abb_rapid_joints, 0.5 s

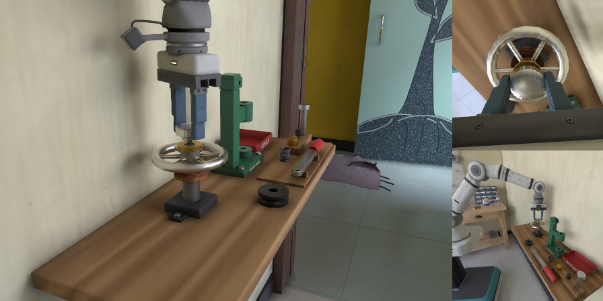R joints 0 39 72 1 69 95, 700 0 144, 0 1 -100, 100 -9 0, 43. Torso joints 426. Camera 214 382 314, 68 -66 -32, -69 -72 0
MoveAbsJ [0.2,38.8,72.1,0.6,68.9,94.7], vmax, fine, tool0;
g_MoveTo 42.8;
Set_torso [425.7];

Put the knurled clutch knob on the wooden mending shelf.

MoveAbsJ [0.0,38.2,71.9,0.4,69.7,94.5], vmax, fine, tool0;
g_MoveTo 33.5;
